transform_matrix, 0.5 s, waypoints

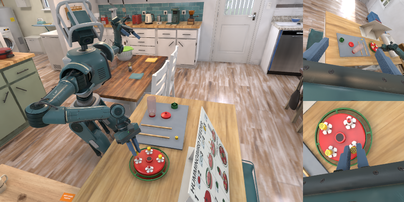R 398 -508 91, 37 -30 -88, -62 -78 0, 15. L 293 244 439, 71 -59 -38, -49 -80 34, 110. Base. Camera 542 -1076 718, -9 84 -53, 100 8 -4
right matrix: 0.688 -0.624 0.371 0.398 -0.548 -0.782 -0.298 -0.508 0.476 0.002 -0.880 0.091; gripper: 0.015
left matrix: 0.512 -0.488 0.707 0.293 0.055 -0.803 -0.594 0.244 0.857 0.343 -0.384 0.439; gripper: 0.110
base: 0.000 0.000 0.000

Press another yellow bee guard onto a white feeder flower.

right matrix: 0.688 -0.624 0.371 0.404 -0.547 -0.782 -0.299 -0.511 0.477 0.003 -0.879 0.069; gripper: 0.000
